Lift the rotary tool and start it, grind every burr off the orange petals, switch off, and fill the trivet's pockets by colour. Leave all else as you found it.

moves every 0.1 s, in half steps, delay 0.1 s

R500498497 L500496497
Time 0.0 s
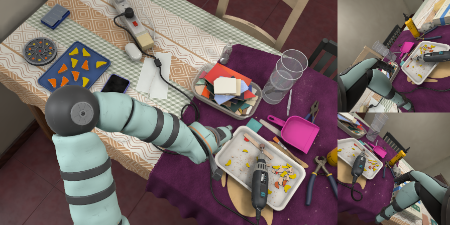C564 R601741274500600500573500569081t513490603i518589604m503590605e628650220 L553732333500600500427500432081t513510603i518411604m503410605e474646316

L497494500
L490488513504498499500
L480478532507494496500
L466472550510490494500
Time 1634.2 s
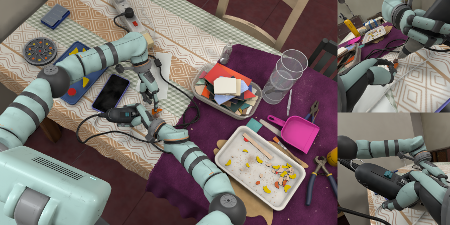C564 R485770373409540502494481598014t512514606i521547604m505533591e556729290 L503786396474592472414491550000t527435579i524407602m504466553e440730379

hold
R500498500
hold
hold
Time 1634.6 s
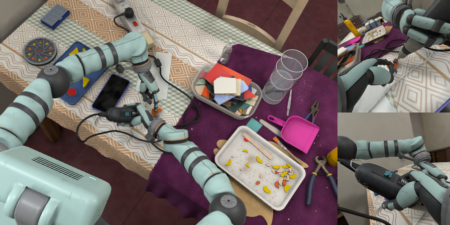C564 R485770373409540502494481598014t512514606i521547604m505533591e556729290 L503786396474592472414491550000t527435579i524407602m504466553e440730379

hold
hold
Li494511503
hold
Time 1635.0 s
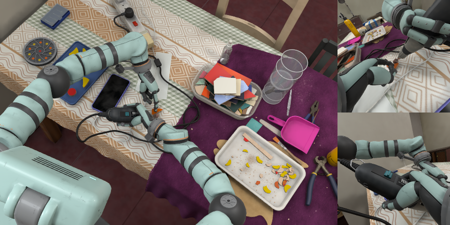C564 R485770373409541502494481598014t512514606i521547604m505533591e556729290 L503786396474592472414491550000t527435579i524407602m504466553e440730379

R501496502
hold
hold
hold
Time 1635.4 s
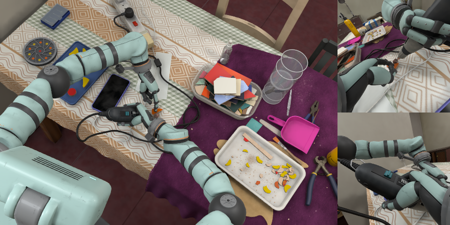C564 R486770373409541503494481598014t512514606i521547604m505533591e556729290 L504786396474592472414491550000t527435579i524408602m504466553e440730379

R500496500500502500500
Li494511503
hold
hold
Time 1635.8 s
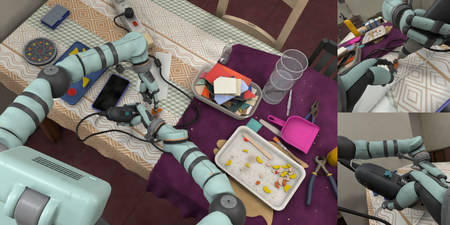C564 R485770373409540504495481598014t512514606i521547604m505533591e556729290 L504786396474592472414491550000t527435579i524408602m504466553e440730379

hold
hold
hold
Li493512503
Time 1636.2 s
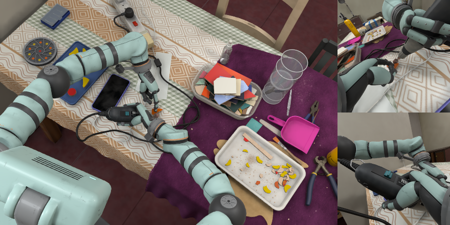C564 R485770373409540504495481598014t512514606i521547604m505533591e556729290 L504786396474592472414491550000t527435579i524408602m504466553e440730379

hold
hold
R501498502500500497500
hold
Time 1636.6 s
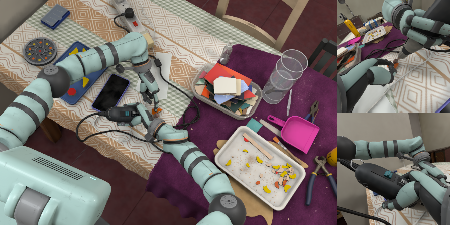C564 R485770373409540503495481598014t512514606i521547604m505533591e556729290 L504786396474592472414491550000t527435579i524408602m504466553e440730379

hold
hold
hold
Li494511503
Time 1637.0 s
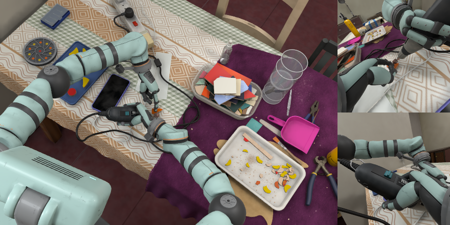C564 R486770374409541504495480598014t511514606i521547604m505533591e556729290 L504786396474592472414491550000t527435579i524408602m504466553e440730379

R502496499500500500500
hold
hold
R501496502
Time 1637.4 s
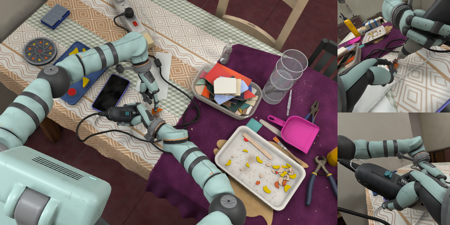C564 R486770374409541504495480598014t511514606i521547604m505533591e556729290 L504786396474592472414491550000t527435579i524408602m504466553e440730379

hold
hold
hold
hold
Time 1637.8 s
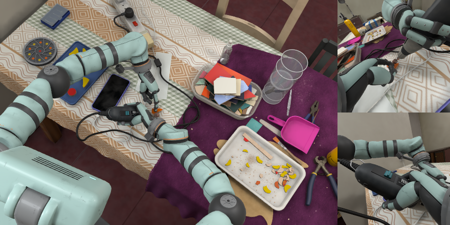C564 R486770374409541504495480598014t511514606i521547604m505533591e556729290 L504786396474592472414491550000t527435579i524408602m504466553e440730379

hold
hold
hold
hold
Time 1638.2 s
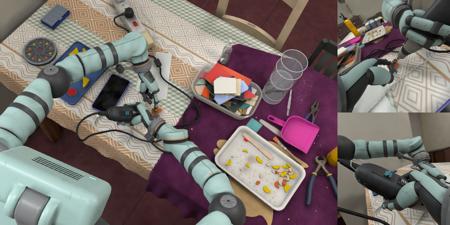C564 R486770374409541504495480598014t511514606i521547604m505533591e556729290 L504786396474592472414491550000t527435579i524408602m504466553e440730379

Li494511504
hold
hold
Li494510503
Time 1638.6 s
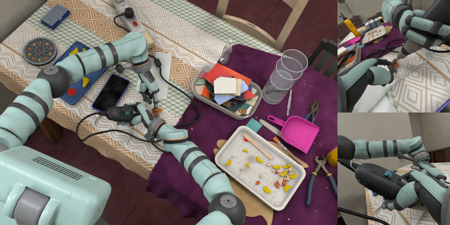C564 R486770374409541504495480598014t511514606i521547604m505533591e556729290 L503786396474592472414491550000t527435579i524408602m504466553e440730379

hold
R501496502500500500500
R501496502500502500500
hold
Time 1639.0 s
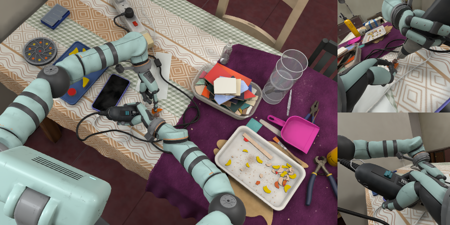C564 R486770374409541504496480598014t512514606i521547604m505533591e556729290 L503786396474592472414491550000t527435579i524408602m504466553e440730379

R500496500
R501496502500502500500
R500496503 Li494510502
hold
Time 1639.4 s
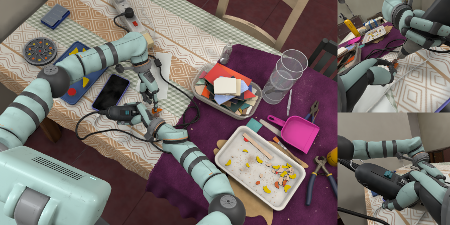C564 R486770374409541505497481598014t512514606i521547604m505533591e556730290 L503786396474592472414491550000t527435579i524407602m504466553e440730379

hold
Li494511503
hold
hold
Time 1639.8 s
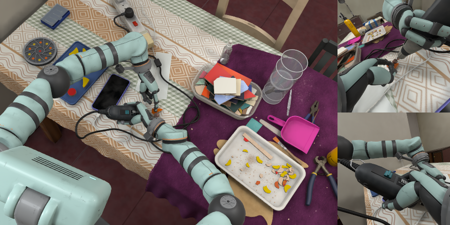C564 R485770375409541506498481598014t512514606i521547604m505533591e556730290 L504786396474592472414490550000t527435579i524407602m504466553e440730379

hold
Li494512503
R501496502500502497500
hold
